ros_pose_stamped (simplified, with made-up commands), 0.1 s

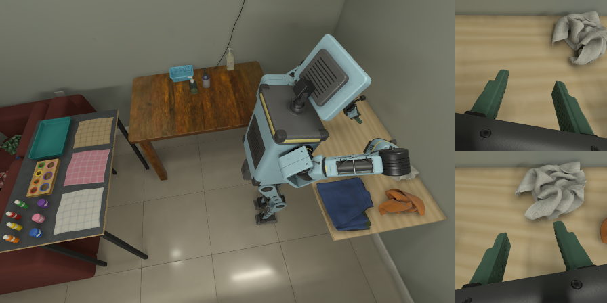R 551 -130 1042, 68 23 -69, 32 -95 0, 54. L 551 137 1039, 69 -21 -69, -29 -96 0, 53. Base. Camera -380 -734 2207, 5 55 -83, 99 -15 -4
right_pose: {position: {x: 0.5508, y: -0.1302, z: 1.0423}, orientation: {x: -0.907, y: -0.150, z: -0.387, w: 0.063}}
right_gripper: {position: 0.0535}
left_pose: {position: {x: 0.5512, y: 0.1366, z: 1.0391}, orientation: {x: 0.910, y: -0.135, z: 0.386, w: 0.059}}
left_gripper: {position: 0.0534}
base: {forward: 0.0000, left: 0.0000, turn_left: 0.000}

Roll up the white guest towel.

right_pose: {position: {x: 0.5504, y: -0.1295, z: 1.0426}, orientation: {x: -0.907, y: -0.150, z: -0.388, w: 0.063}}
left_pose: {position: {x: 0.5511, y: 0.1371, z: 1.0390}, orientation: {x: 0.910, y: -0.135, z: 0.387, w: 0.059}}
base: {forward: 0.0064, left: -0.0282, turn_left: 0.002}
